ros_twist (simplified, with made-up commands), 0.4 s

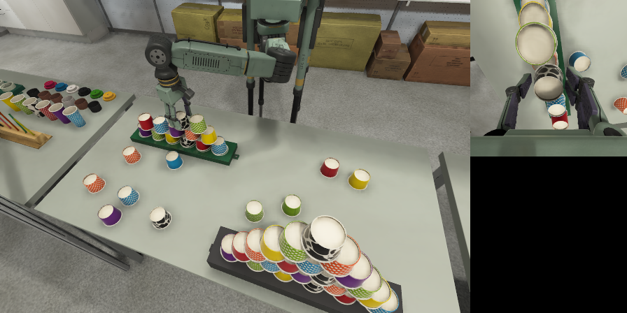R 734 -203 980, 0 0 -100, 98 -22 0, 62. Base. Camera 1234 217 1517, -57 -26 -78, -33 94 -7

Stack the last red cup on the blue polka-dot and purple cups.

twist: {linear: {x: -0.004, y: 0.057, z: 0.091}, angular: {x: 0.00, y: 0.00, z: 0.02}}
gripper: {position: 0.062}
cmd_vel: {linear: {x: 0.000, y: 0.000}, angular: {z: 0.000}}
